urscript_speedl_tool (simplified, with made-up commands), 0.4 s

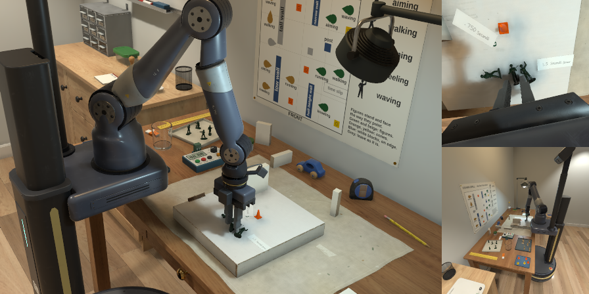R 46 785 1094, -1 100 0, 71 1 -70, 20. Base. Camera 861, 1 45 89, 100 -2 0

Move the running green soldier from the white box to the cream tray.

speedl(in_tool([0.001, 0.000, 0.000, 0.00, 0.00, 0.00]), a=5)
rq_move(212)
set_base([0.000, 0.000, 0.000])
